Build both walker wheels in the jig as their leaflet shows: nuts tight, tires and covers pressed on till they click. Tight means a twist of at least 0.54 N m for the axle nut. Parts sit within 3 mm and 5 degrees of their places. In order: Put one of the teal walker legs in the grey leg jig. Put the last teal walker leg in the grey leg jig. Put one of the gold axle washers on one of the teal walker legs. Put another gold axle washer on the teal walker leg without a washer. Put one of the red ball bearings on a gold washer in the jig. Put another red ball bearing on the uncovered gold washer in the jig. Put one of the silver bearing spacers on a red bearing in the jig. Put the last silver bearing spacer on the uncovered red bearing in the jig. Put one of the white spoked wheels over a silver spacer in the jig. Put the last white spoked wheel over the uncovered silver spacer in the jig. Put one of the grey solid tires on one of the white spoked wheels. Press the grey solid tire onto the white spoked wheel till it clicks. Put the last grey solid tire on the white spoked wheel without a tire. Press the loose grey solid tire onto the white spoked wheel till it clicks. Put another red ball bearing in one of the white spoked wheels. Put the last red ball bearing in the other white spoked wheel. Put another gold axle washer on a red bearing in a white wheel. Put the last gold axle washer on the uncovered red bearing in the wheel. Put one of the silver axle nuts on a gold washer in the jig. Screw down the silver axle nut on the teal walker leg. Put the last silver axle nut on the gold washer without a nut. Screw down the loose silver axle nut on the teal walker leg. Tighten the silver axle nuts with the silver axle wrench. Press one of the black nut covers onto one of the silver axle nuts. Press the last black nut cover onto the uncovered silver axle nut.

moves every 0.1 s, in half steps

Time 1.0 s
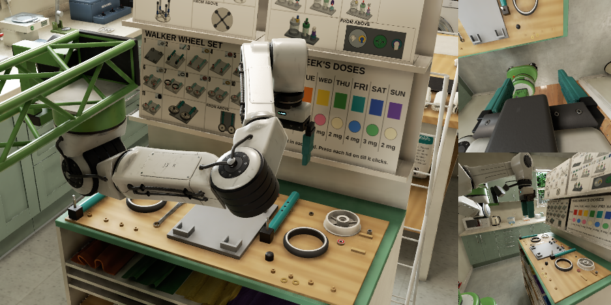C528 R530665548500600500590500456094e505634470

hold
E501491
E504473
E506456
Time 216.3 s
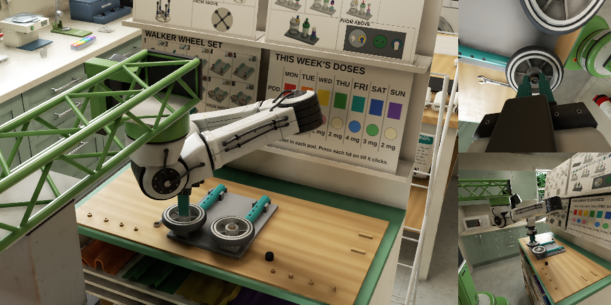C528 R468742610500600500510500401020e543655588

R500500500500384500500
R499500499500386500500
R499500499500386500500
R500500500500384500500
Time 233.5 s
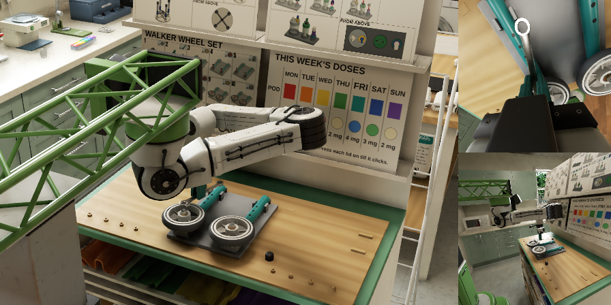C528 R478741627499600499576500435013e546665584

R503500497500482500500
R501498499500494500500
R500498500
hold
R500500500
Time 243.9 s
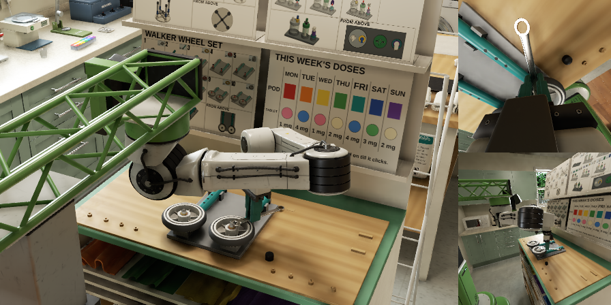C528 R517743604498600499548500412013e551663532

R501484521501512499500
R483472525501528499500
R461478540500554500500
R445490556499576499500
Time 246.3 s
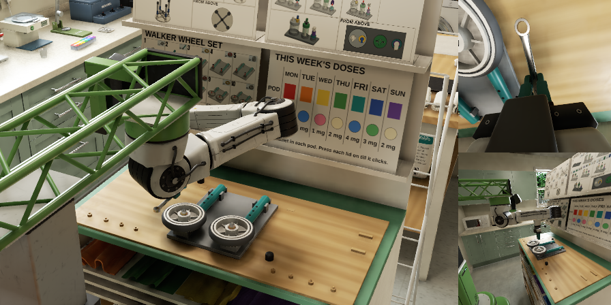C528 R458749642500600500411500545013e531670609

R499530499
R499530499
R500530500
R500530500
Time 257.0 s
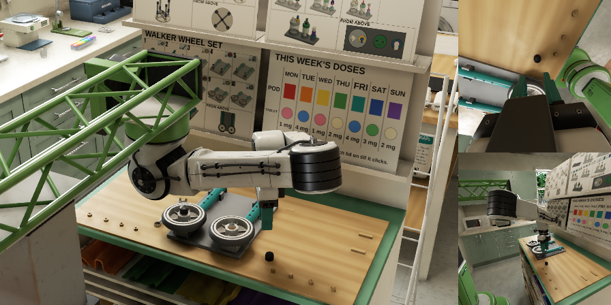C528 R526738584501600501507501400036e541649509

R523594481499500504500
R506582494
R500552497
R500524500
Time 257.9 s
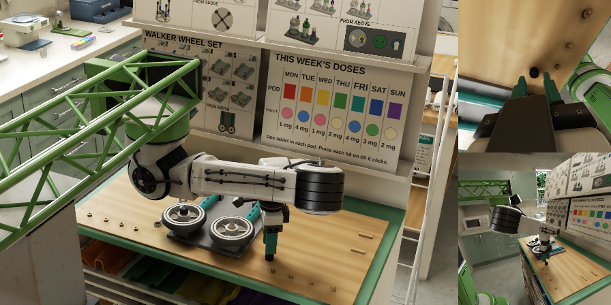C528 R527753583500600500507500400036e544662509

R500544503
R500534500499500499464
R500520500
R500506500500500500500
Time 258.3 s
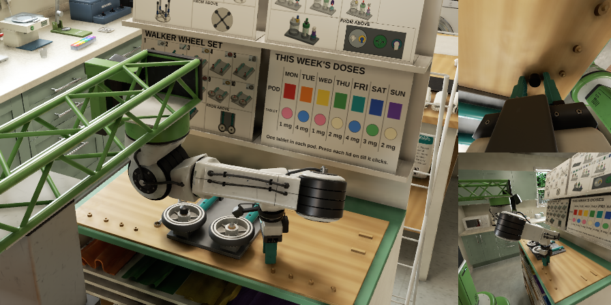C528 R527762583500600500507500400036e545667511

hold
hold
hold
hold
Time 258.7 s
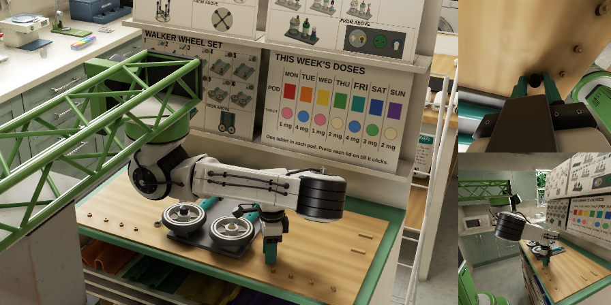C528 R527762583500600500507500400036e545667511

hold
hold
hold
hold
hold
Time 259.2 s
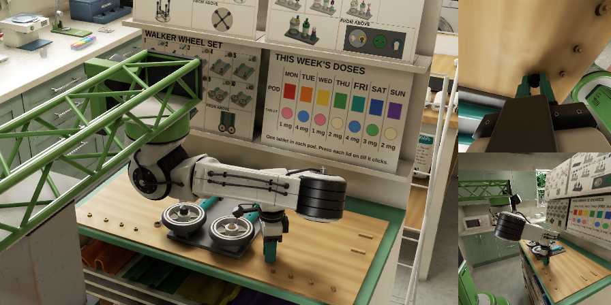C528 R527762583500600500507500400023e545667511

R500474500
R500444500
R499412499
R491392503
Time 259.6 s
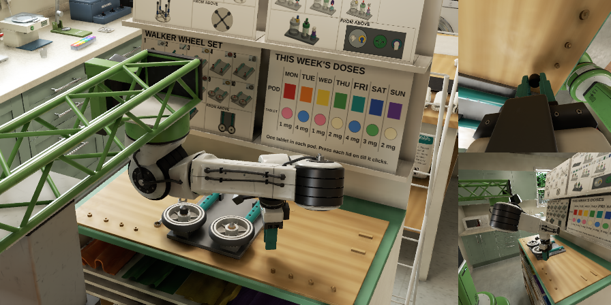C528 R527748583500600500507500400023e544659509

R464394515
R433410528
R407440536
R399466539
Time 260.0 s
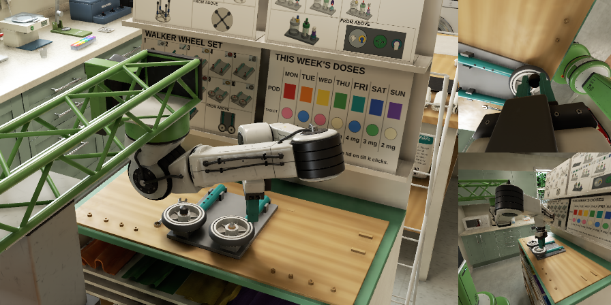C528 R512732589501600500507500400023e543645516

R416484534
R442490523
R469494511
hold
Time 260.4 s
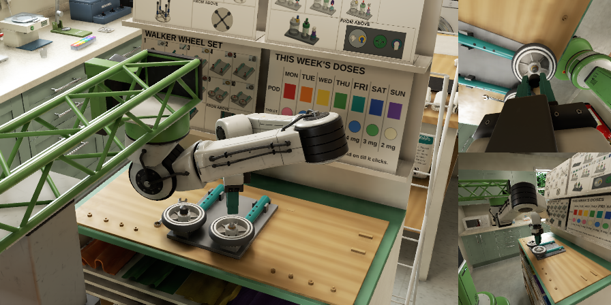C528 R502730593500600500507500400023e547643530

hold
hold
R500508500
R500518500
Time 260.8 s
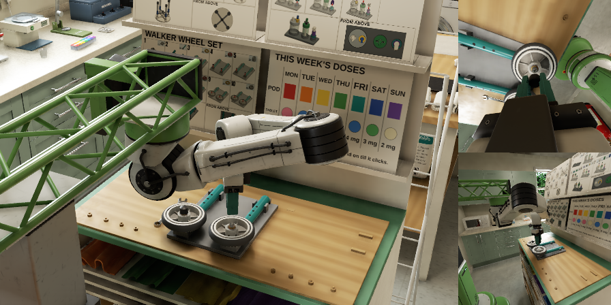C528 R502731593500600500507500400023e547644530

R500522500
R500520500
R500520500
R500522500
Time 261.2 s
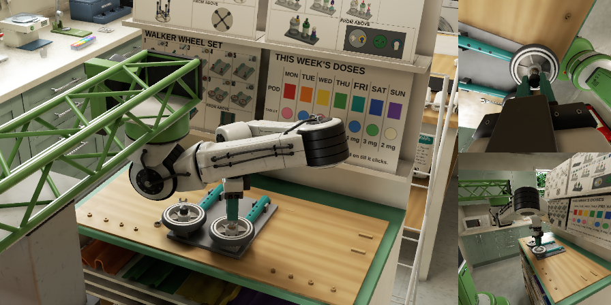C528 R502735593500600500507500400023e548647532

R500520500
R500520500
R500518500
R500514500
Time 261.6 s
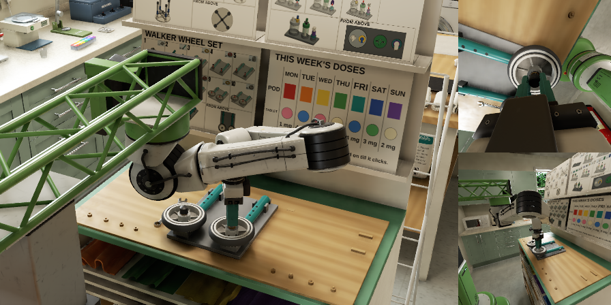C528 R502740593500600500507500400023e549650533

R499512499
R499510499
R500508500
R500508500
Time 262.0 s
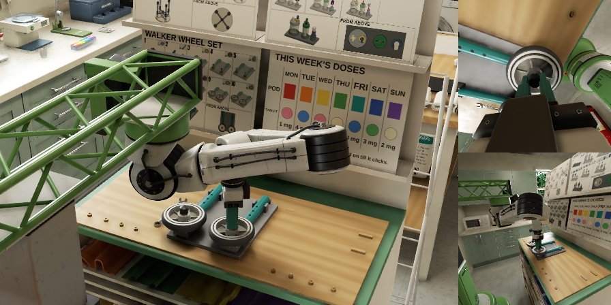C528 R502742593500600500507500400023e550652534

R500506500
hold
R500502500
R500500500
hold
hold
R500500500500500500515
R500500500500500500514
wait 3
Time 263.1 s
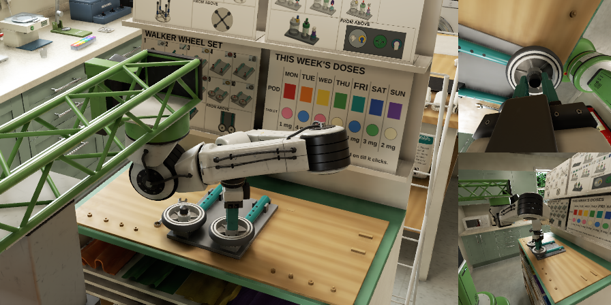C528 R502742593500600500507500400030e550652534

hold
hold
hold
R500474500
R501448504500500500524
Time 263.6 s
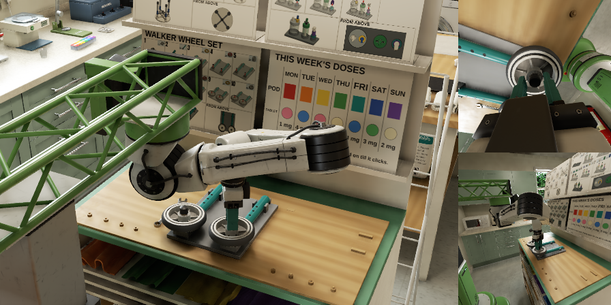C528 R502740593500600500507500400037e549651533

R510424519
R519414540e492474497
R533428566e505506520
R539454581e512514544
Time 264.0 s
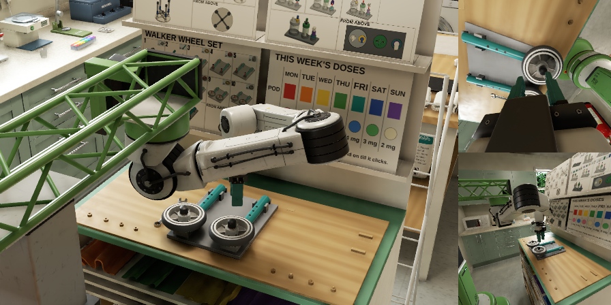C528 R506724601500600500507500400048e548645533

R535474574
R524484551
R514492526
hold
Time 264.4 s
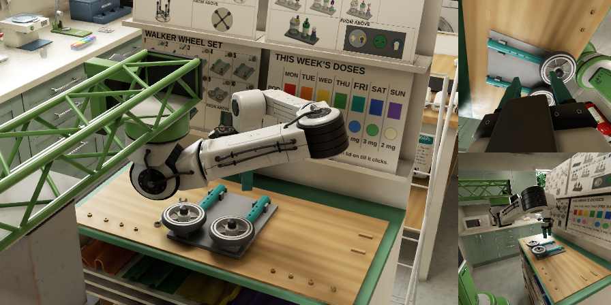C528 R511720613500600500507500400061e549646541

hold
R500500500
hold
hold
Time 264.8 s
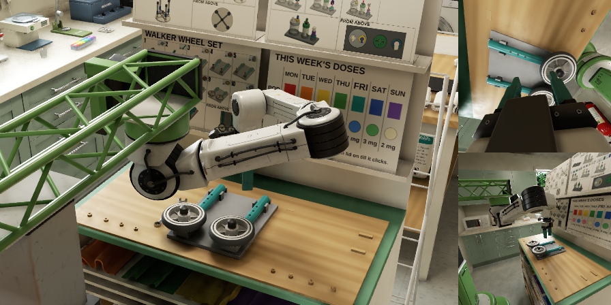C528 R511720613500600500507500400061e549646541

hold
hold
hold
hold
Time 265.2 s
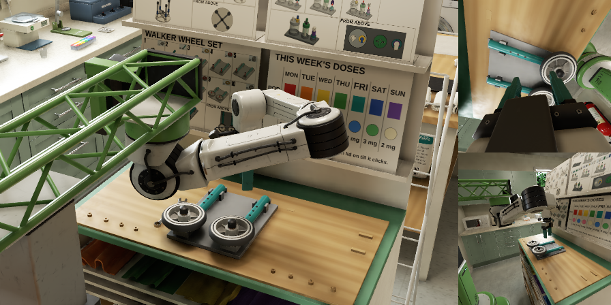C528 R511720613500600500507500400061e549646541

done
